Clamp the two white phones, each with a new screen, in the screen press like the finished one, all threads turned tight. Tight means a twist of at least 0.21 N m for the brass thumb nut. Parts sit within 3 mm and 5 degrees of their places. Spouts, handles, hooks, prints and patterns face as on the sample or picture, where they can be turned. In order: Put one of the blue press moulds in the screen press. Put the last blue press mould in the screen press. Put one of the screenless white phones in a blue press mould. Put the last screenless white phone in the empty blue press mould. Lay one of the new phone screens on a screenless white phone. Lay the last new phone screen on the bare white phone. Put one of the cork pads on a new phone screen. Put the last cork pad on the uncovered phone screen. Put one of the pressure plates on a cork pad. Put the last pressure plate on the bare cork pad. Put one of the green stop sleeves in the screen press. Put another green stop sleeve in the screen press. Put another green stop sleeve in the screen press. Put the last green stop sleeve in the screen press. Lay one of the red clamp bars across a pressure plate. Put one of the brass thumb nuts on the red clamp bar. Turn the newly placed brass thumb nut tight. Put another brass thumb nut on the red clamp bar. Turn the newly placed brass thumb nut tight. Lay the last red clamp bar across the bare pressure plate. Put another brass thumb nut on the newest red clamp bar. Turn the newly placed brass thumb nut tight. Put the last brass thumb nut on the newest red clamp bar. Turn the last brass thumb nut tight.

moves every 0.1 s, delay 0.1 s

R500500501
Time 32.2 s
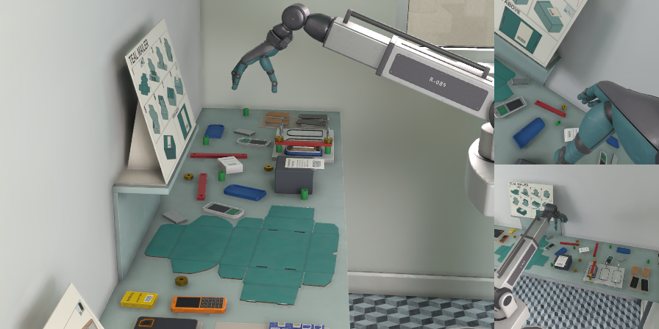C522 R506657791500600500402500518093t515490622i521603619m504605623r487605619l472601598e557616783

R500501501
Re500501501
Re500499499
Re500499500
R499501501e500499500
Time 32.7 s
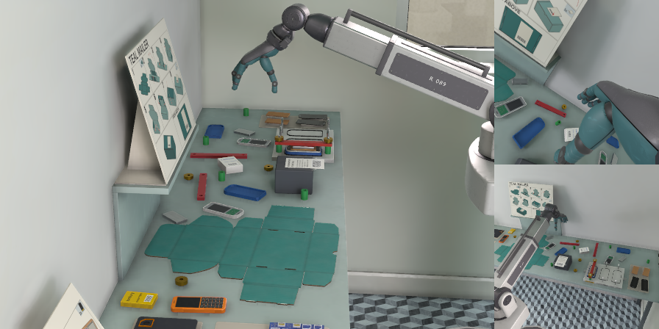C522 R507657791500600500402500518093t515490622i521603619m504605623r487605619l472601598e557616783

Re501498500
Re501497500
Re501497499
Re501496499
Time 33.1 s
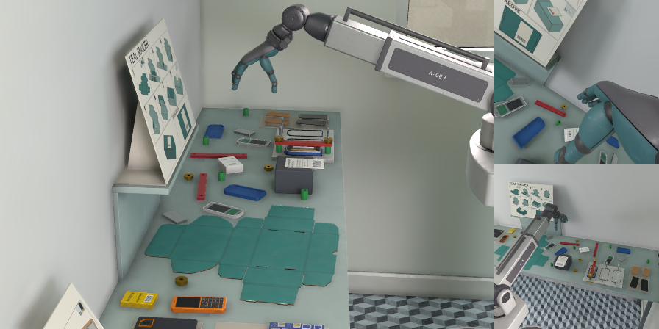C522 R506657791500600500402500518093t515490622i521603619m504605623r487605619l472601598e557615783

Re501497499
R500500500e501497499
Re501498500
Re500498499
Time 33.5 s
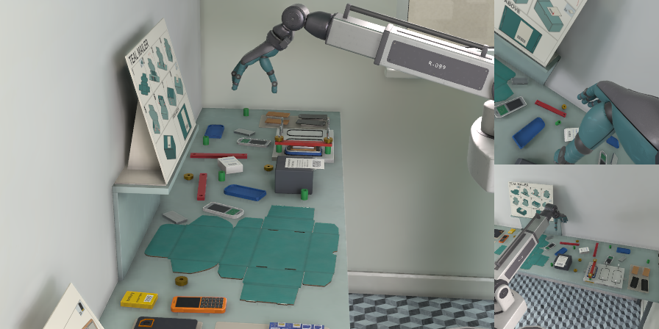C522 R507658791500600500402500518093t515490622i521603619m504605623r487605619l472601598e558614783

hold
R499499501e500498500
hold
hold
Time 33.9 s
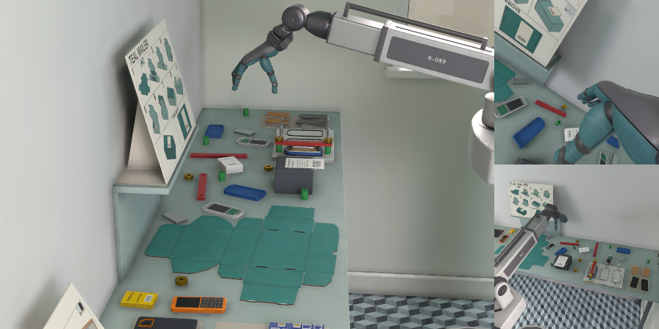C522 R506658791500600500402500518093t515490622i521603619m504605623r487605619l472601598e558613783

hold
hold
Ri501500500r500495501l500499500
Rm501500500r500474502l501486506
Ri502500500m502500500r501442488l504458504
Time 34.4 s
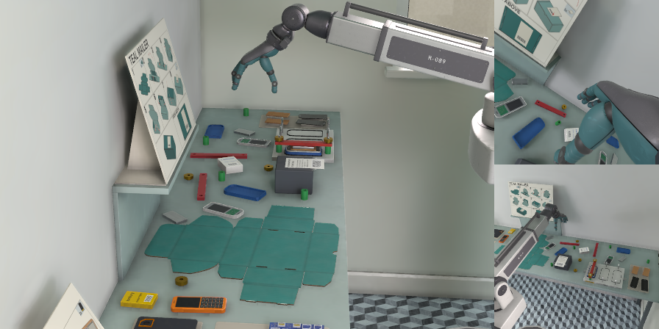C522 R506657791500600500402500518093t515490622i522603619m504605623r487603620l472601599e558613783

Rm502500500r503436465l508440486
Rr504454461l509447469
Rr503480469l507470469
hold
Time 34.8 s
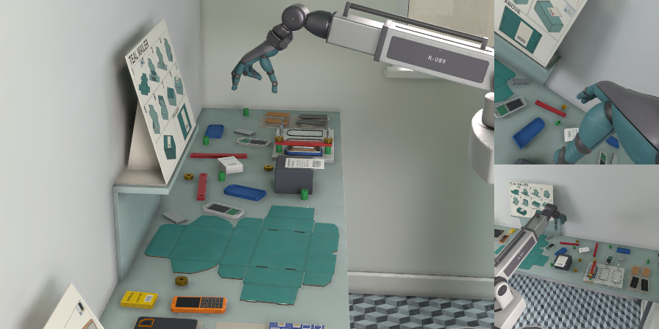C522 R506657791500600500402500518093t515490622i523603619m506605623r490535588l479537584e558613783

Rr500499495
R499503500500499500500t500503500i500498501m500497500r500499496l501499497
R498510499500496500500t500507500i500494502m500493500
R497521498500491500500t500510500i500491503m500490500
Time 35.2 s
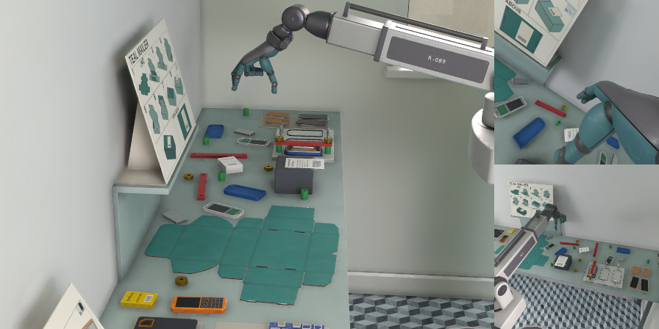C522 R506658791500600500402499517093t515492622i523602619m506604623r491532579l481532572e558613783

R496533497500485500500t500510500i500491503m500490500r500500499
R494543496499479500500t500511501i500496501m500494500r500500498l501500499
R493548496499474500500t500501500m501500500r500500499l501500500
R493549496500471500500t500501500i500498500m500499500
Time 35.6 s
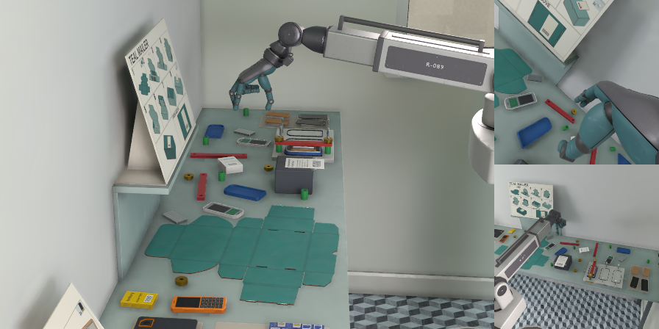C522 R504673789500600500400500493075t515504623i523594622m506593623r491531578l481532571e556624787

R494549495500469500500t500515499i500491501m500491499r500499498l501500499
R494548495500468500500t500499500i501500500m500499500r500500501l501501500
R494548496499468500500t500498500i500501500m500501500
R494548496499469500500m500504501r500500501
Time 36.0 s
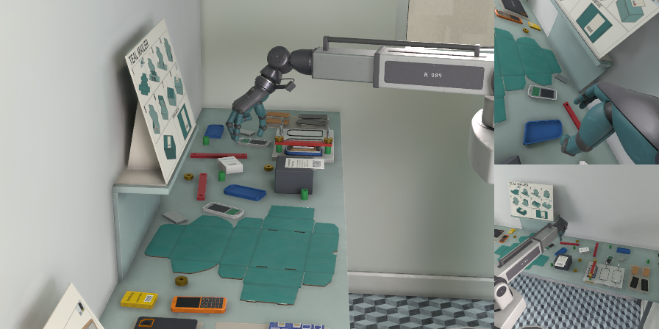C522 R502693787500600500413500450066t515509623i524590623m506590623r491531578l482532570e549641795

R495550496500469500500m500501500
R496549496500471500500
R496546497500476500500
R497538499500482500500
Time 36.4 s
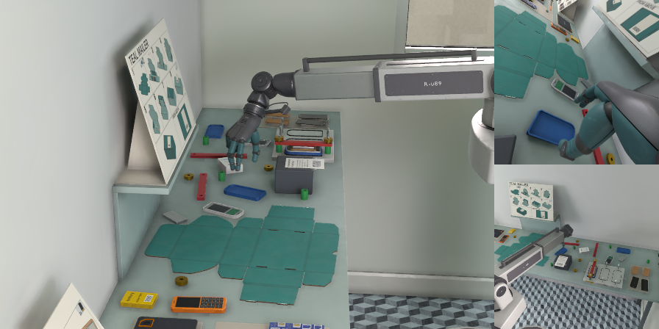C522 R500716785500600500445500417073t515504622i523592622m506592623r491531579l482533570e535662802

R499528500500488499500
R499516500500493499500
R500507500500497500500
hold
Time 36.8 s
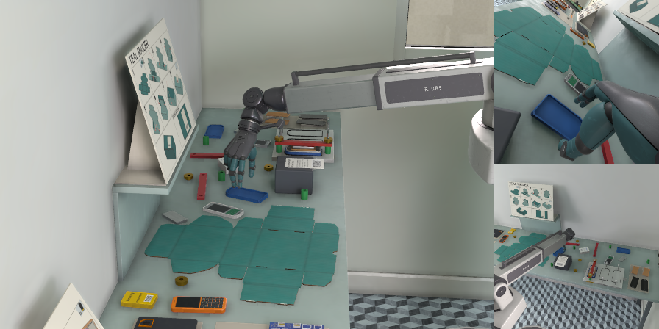C522 R499724785500600500455500411073t515504622i523592622m506592623r491531579l482533570e531669803

hold
hold
hold
R502495494
R505492487500501500500
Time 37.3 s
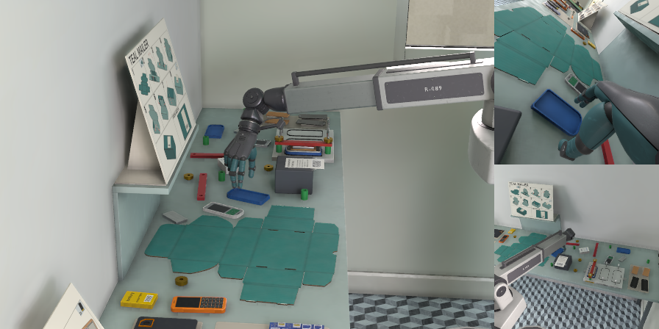C522 R499724785500600500455500411073t515504622i523592622m506592623r491531579l482533570e531670803

R506496484
R506503486500501500500
R504505492
hold
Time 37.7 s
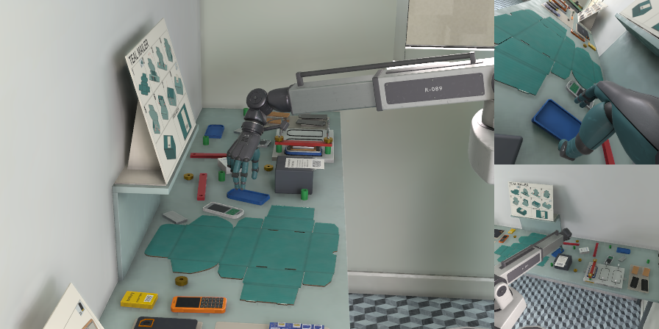C522 R502723779500600500454500411073t515504622i523592622m506592623r491531579l482533570e534668798

hold
hold
R500506500
R500513500499500499500
R500518500
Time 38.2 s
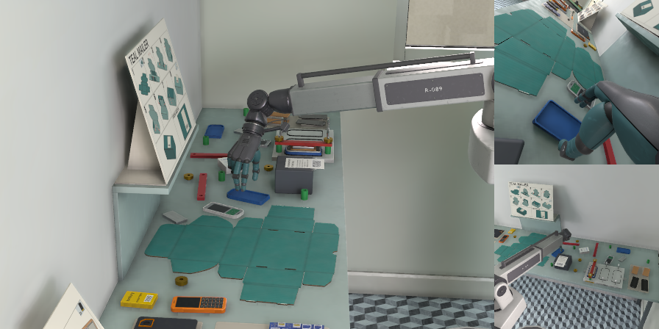C522 R502724778500600500454500411073t515504622i523592622m506592623r491531579l482533570e535669797

R500520501
R500516501
R500511501
hold
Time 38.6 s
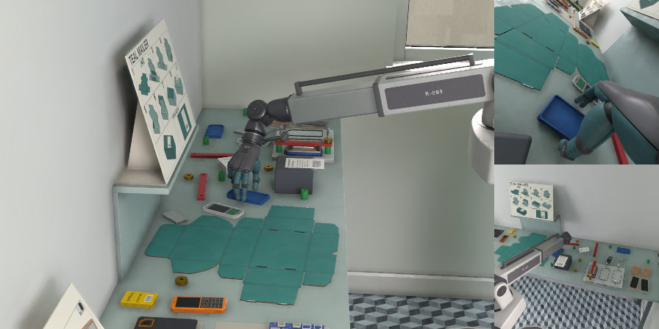C522 R502732778501600499454500411073t515504622i523592622m506592623r491531579l482533570e534676797

R500502500
Rt500503500i500495501m500498500
Rt500506500i500492501m500495500
hold
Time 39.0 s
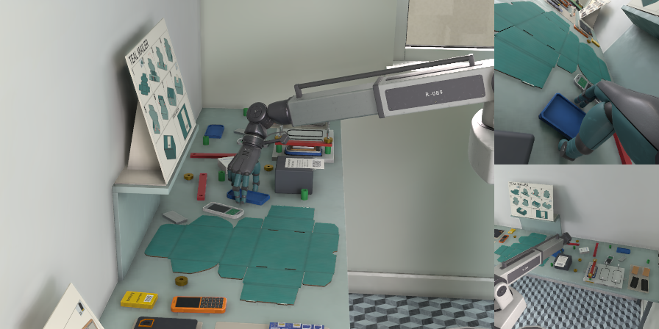C522 R502733778501600499454500411073t515504622i523591622m506592623r491531579l482533570e534677797

Rt500504500m500495500
Ri500498500m500495500
Ri500498500m500495500
Rt500502500m500495500
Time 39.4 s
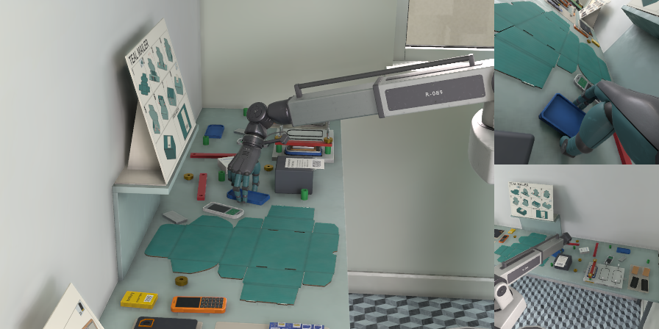C522 R502733778501600500454500411061t515509622i523584623m506586623r491531579l482533570e534677797

Rt500504500i500498500m500495500
Rt500505500m500495500
Rt500500499m500499500
hold
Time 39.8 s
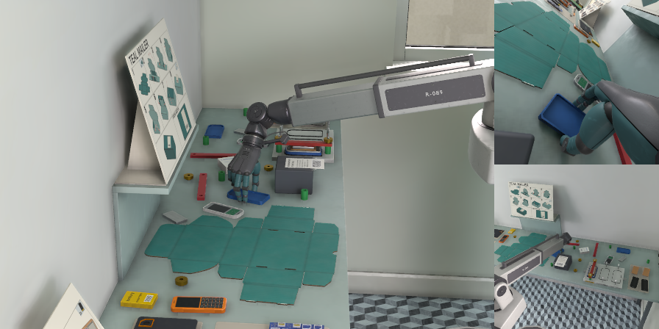C522 R502733778501600500454500411057t515510622i523582623m506581623r491531579l482533570e534677797

Rm500501500
Ri500499500
Rt500499501
Rt500503500i500501500m500497499r500500499
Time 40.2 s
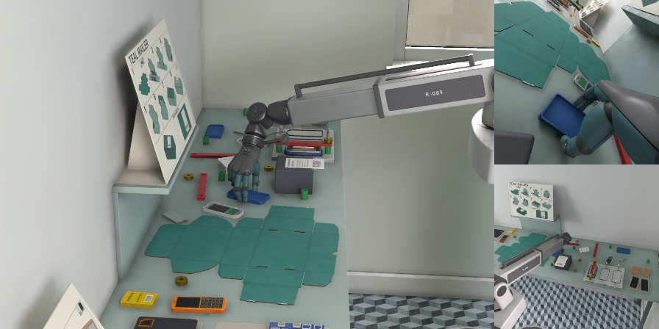C522 R502733778501600499454500411058t515509622i523582623m506582623r491531579l482533570e534677797

Rt500511500i500498500m500493499r500499496l501499497
Rt501519498i500494500m500489498
Ri500493500r500499496l502499496
Rt501519497i500491500m500488498r500499496l502500496
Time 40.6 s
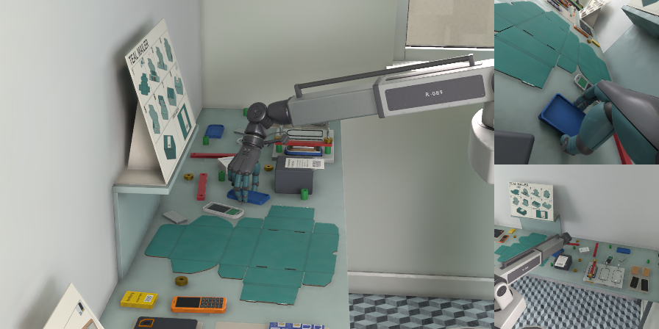C522 R502733778501600499454500411054t516511622i523581623m506581623r491530576l482532568e534677797

Rr500499496l502500496
Rr500499496l501499496
Rr500499496l501499496
Rr500499496l500499496
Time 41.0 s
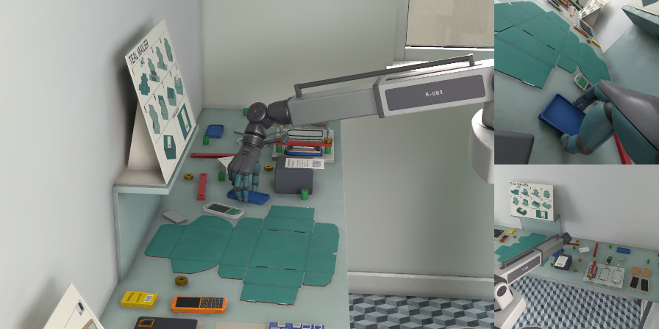C522 R502733778501600499454500411054t516512622i524581623m507580623r492529572l483531563e534677797

R500499501r500499496
R500492501i499492499r500499496l500500497
R499483501r500500496
R499471500
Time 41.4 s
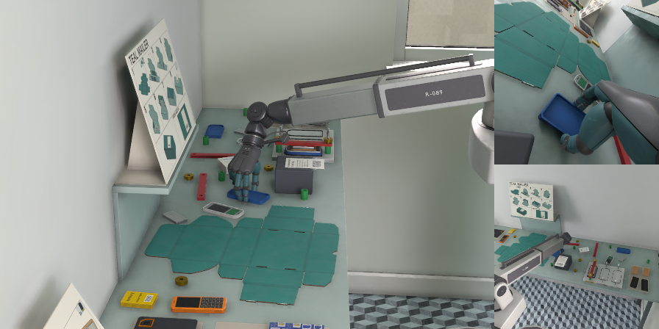C522 R502732778501600499454500411054t516512622i524581623m507580623r492528568l483530559e534676797

R499461500
R500456500r500500497
R500458501
R500468501
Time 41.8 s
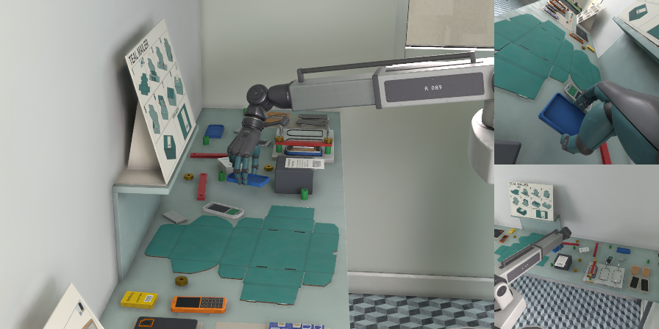C522 R502715778500600500454500411054t516512622i524581623m507580623r492528565l483530557e535660797

R499479501
R499489501
hold
hold
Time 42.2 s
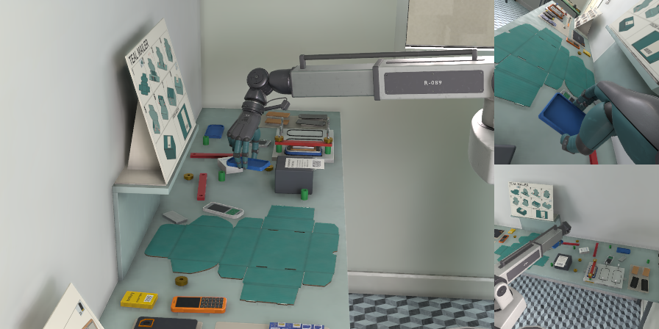C522 R502707778501600499454500411054t516512622i524581623m507580623r492528565l483530557e535655797

hold
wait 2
B501495500
B503485500
B506474500
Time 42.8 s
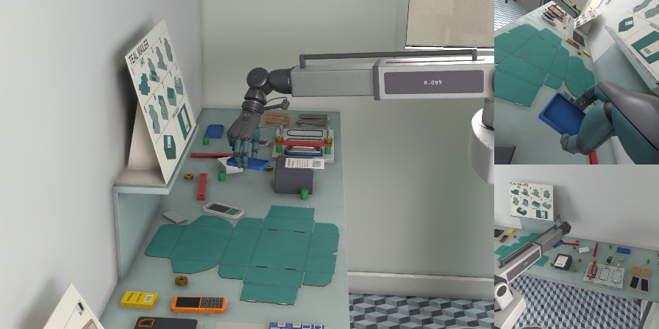C522 R502707779501600500454500411054t516512622i524581623m507580623r492528565l483530557e535655798

B509464500
B511455500
B512447500
B514441500
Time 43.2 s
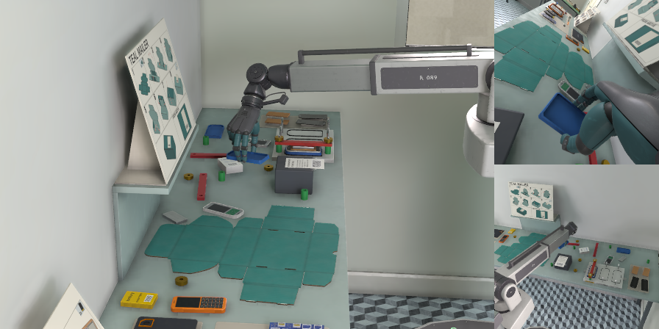C522 R501707796501600500454500411054t516512622i524581623m507580623r492528565l483530557e534655818

B515436500
B516433500
B516431500
B516432501
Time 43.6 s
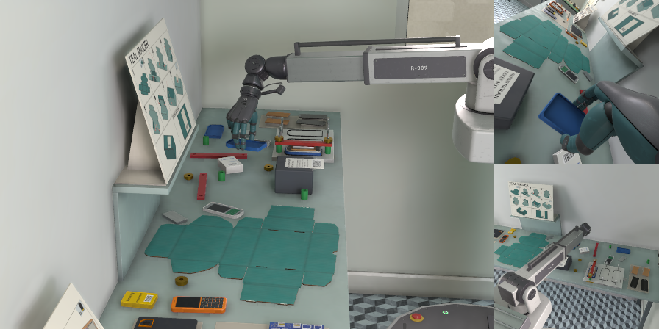C522 R500707824501600499454500411054t516512622i524581623m507580623r492528565l483530557e532655846

B515435501
B514440500
B512446500
B511453500
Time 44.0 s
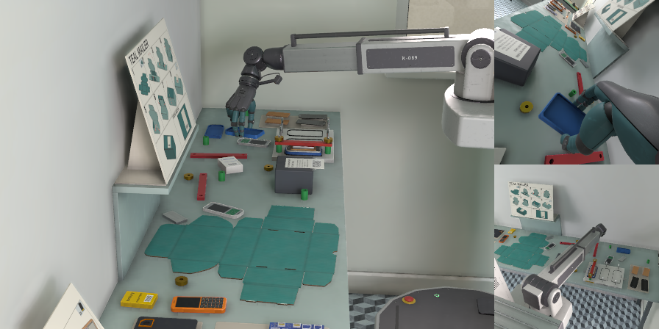C522 R499707848501600499454500411054t516512622i524581623m507580623r492528565l483530557e531655867

B509461500
B507472500
B504483500
B502493500
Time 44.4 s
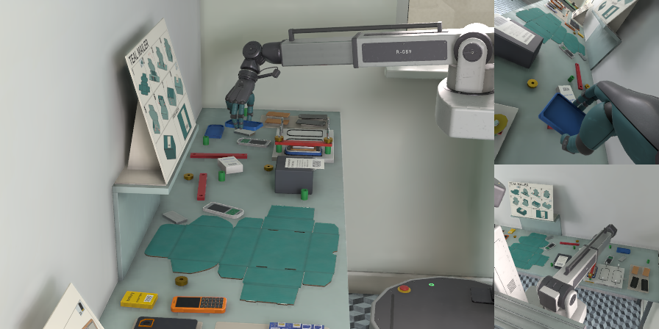C522 R498707865501600499454499411054t516512622i524581623m507580623r492528565l483530557e531655884

hold
hold
hold
hold
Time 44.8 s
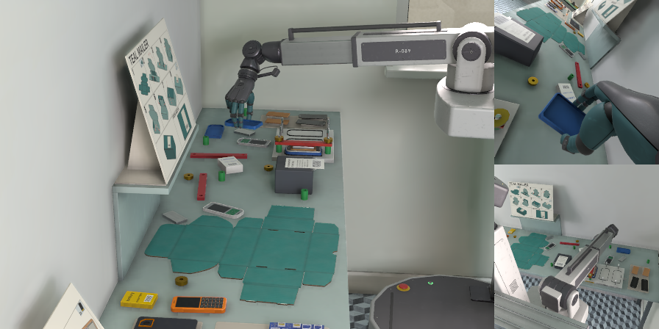C522 R498707866501600499454500411054t516512622i524581623m507580623r492528565l483530557e530655885

R501492501500499500500
R505484502500498500500
R516477507500497500500
R527475512500496500500
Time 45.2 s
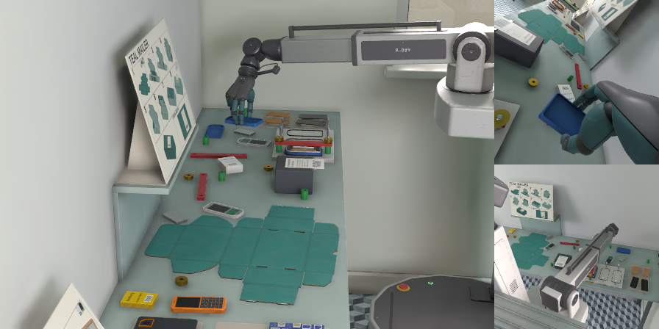C522 R499703867500600500456500410054t516512622i524581623m507580623r492528565l483530557e533650886

R538479516500494500500
R545486517500492500500
R548492519500492499500
R548497519500491499500
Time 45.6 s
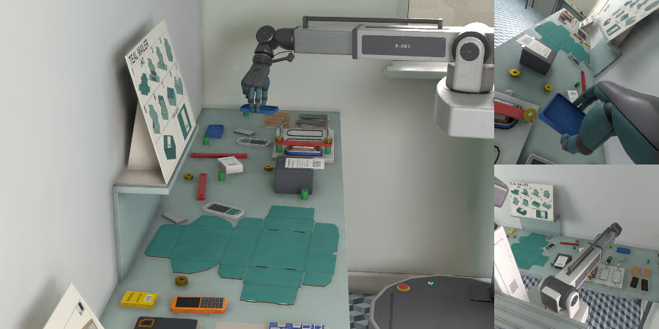C522 R513696872500600500463500407054t516512622i524581623m507580623r492528565l483530557e543645890

R549503520500491499500
R548509519500491499500
R545519518500491499500
R540528516500491499500
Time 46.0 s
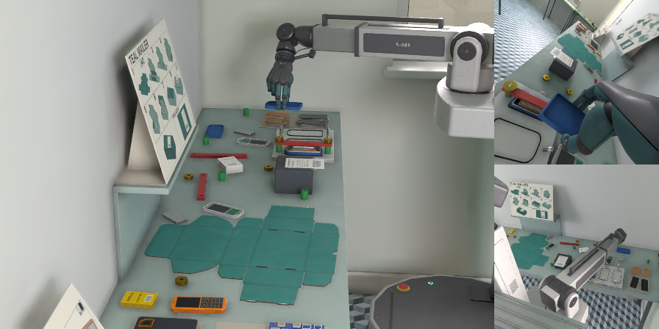C522 R534696880500600500474500403054t516512622i524581623m507580623r492528565l483530557e559645896

R532538513500492500500
R524544510500492500500
R515546506500493499500
R508543504500494499500
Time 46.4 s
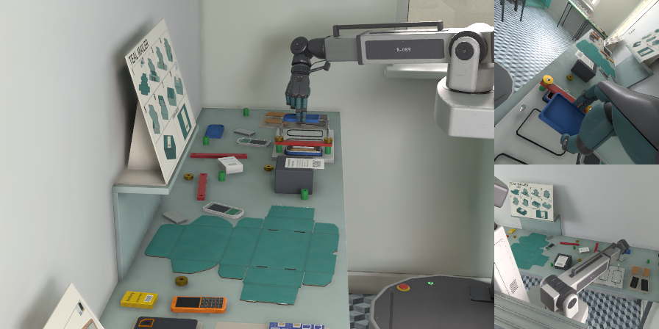C522 R549713885499600499487499401054t516512622i524581623m507580623r492528565l483530557e569661901

R503533502
R500522501501498500500
R499510500
hold
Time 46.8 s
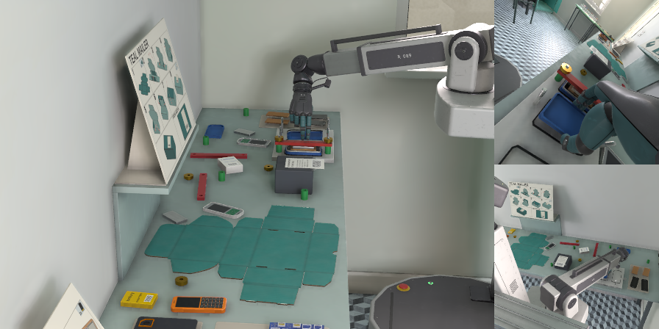C522 R550725886500600500492500400054t516512622i524581623m507580623r492528565l483530557e569669902

R500500500
hold
hold
R499502501
R499504502501500501500
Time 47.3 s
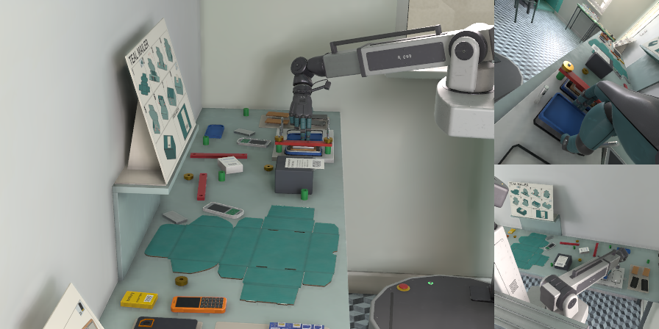C522 R550726886500600500492500400054t516512622i524581623m507580623r492528565l483530557e569670901

R499505502
R499505501501500501500
R499505501
R499505501
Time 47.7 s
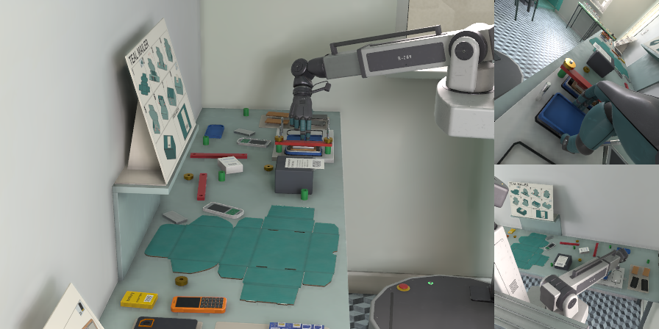C522 R550728887499600501492501400054t516512622i524581623m507580623r492528565l483530557e569671901

R500504501
R500503500t500515498i500493500m499490498
Rt500506499i500498500m500496499r500500499
Rt500499500i500501500m500501500r500500501
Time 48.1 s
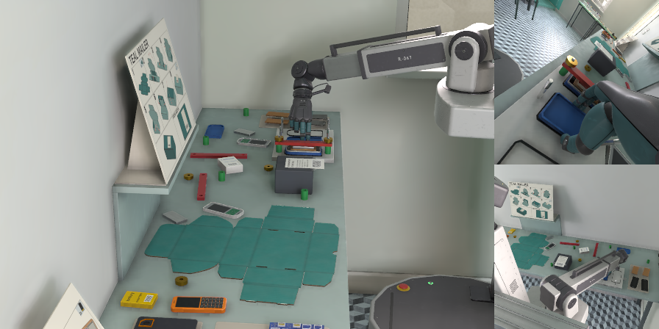C522 R550730887498600502492501400054t516512622i524581623m506580623r492528565l483530557e569673901

Rr499500500
Rt500499500i500501500m500501500r500500499
Rt500499500i500501500r500500499
Rt500497500i500503500m500503500
Rt500494499i500507500m500508500r500500503l500500502
Rt500494499r500501506l500501508
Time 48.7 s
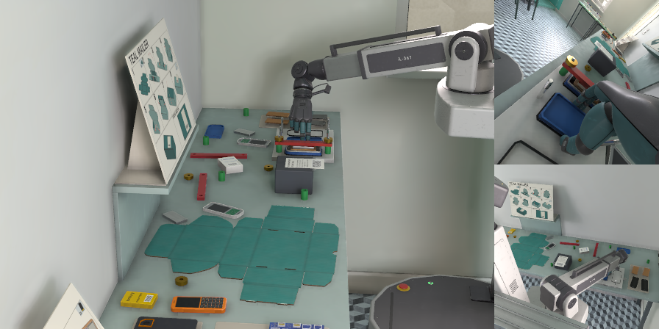C522 R550730887498600502492501400060t516508623i524584623m507584623r492528566l483530557e569673901

Rt499497500m500505500l500500506
Rt499500500m500501500l500500507
Rr499502505l499501507
Rt500501500r499502505
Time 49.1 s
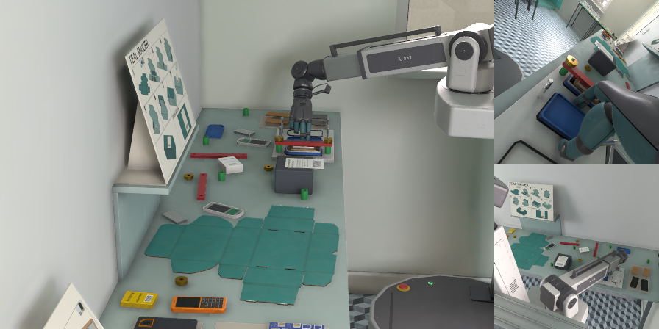C522 R550730887498600502492501400071t515504622i524590623m507590623r492529572l483530563e569673901

Rt500501500r499502504l500502505
Rr500501502
R499499501
R499492501
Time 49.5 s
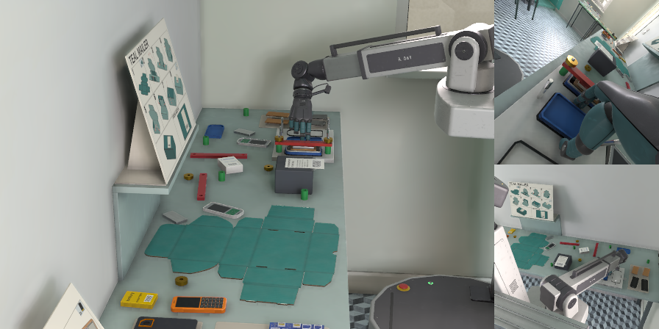C522 R550730887498600502492501400069t515505622i524590623m507590623r491531578l482532570e569673901

R499484501500502500500t500498500i500502500m500502500l500500501
R494472503500507500500
R486463506500513500500t500498500
R474464511500517500500
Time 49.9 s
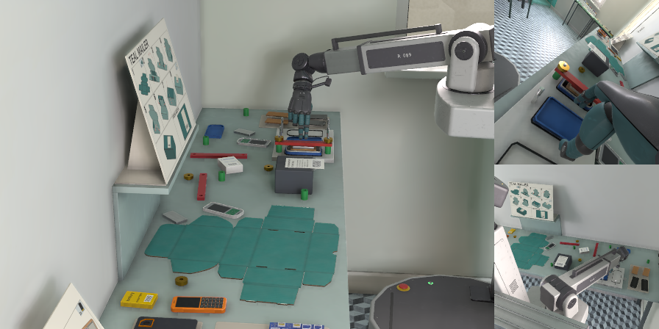C522 R547719888498600502483501402073t515504622i524591622m507591623r491531578l482532570e570663902

R464470516500520499500
R456479519499523499500
R452487521499525500500
R450494522500526501500
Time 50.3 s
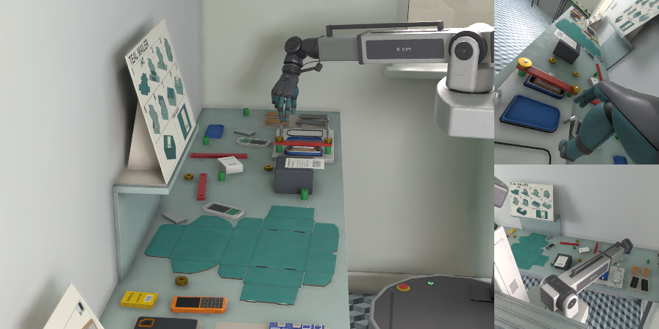C522 R533710894500600501457501410073t515503622i524592622m507592623r491531578l482532570e564657906

R449498522500527501500
R450500522500527501500
R450501522500528501500
R450501522501528501500
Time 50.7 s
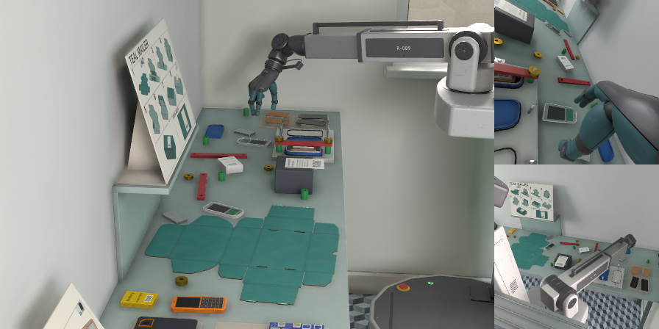C522 R513708903501600500427501432073t515503622i524592622m507592623r491531578l482532570e553655911

R450501522501528501500
R450502522500527501500
R450505522500526501500
R451510522501525501500
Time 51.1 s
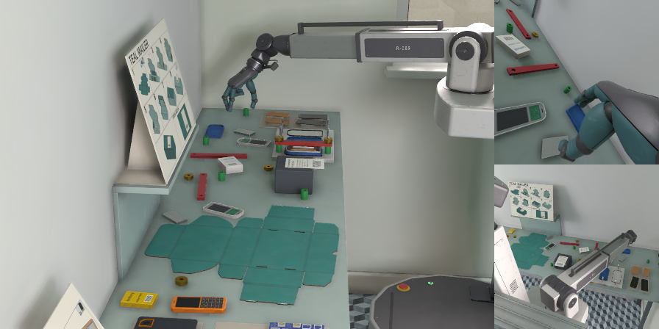C522 R492709913501600500406501465073t515503622i524592622m507592623r491531578l482532570e540656913

R453515521501523501500
R460523517501520501500
R469530513501517501500
R481528508501512501500
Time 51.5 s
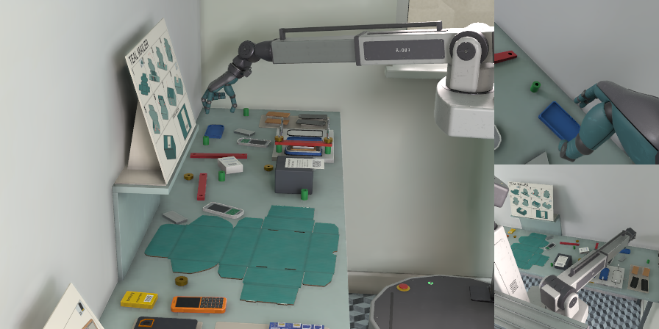C522 R475716921501600500400501496073t515503622i524592622m507592623r491531578l482532570e525661915

R492523504501508501500
R498514501
R500505500500501500500
hold
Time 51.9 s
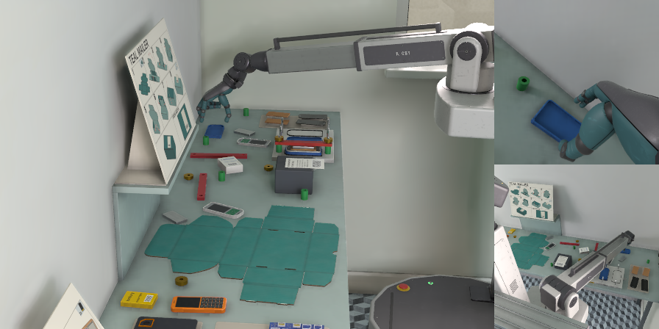C522 R471724922500600500400500506073t515503622i524592622m507592623r491531578l482532570e521669913

hold
R501506499500501500500
R501513498
R501518498500501500500
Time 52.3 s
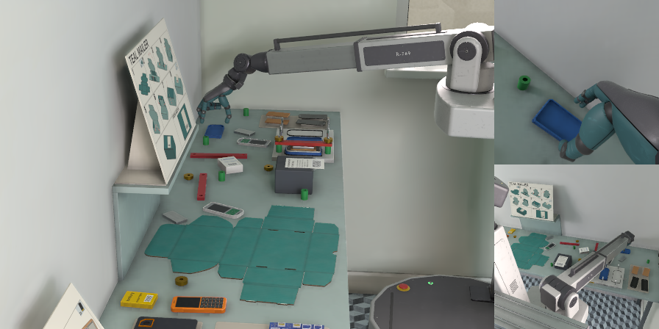C522 R472726922500600500400500507073t515503622i524592622m507592623r491531578l482532570e521672913

R500519499
R500516499
R500511500
R500505500
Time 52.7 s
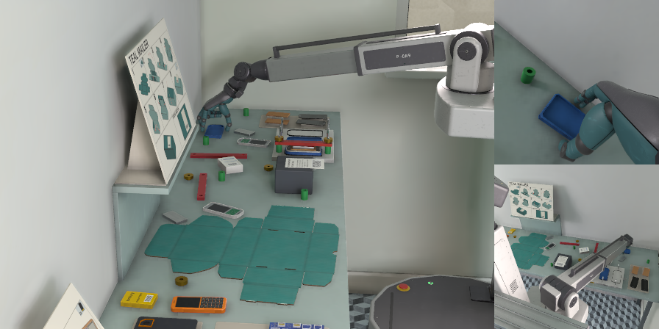C522 R472732921500600500400500507073t515503622i524592622m507592623r491531578l482532570e521676912

hold
Rt500502500i500498500m500499500
Rt500505500i500495501m500495500
hold
Rt500504500i500493500m500495500
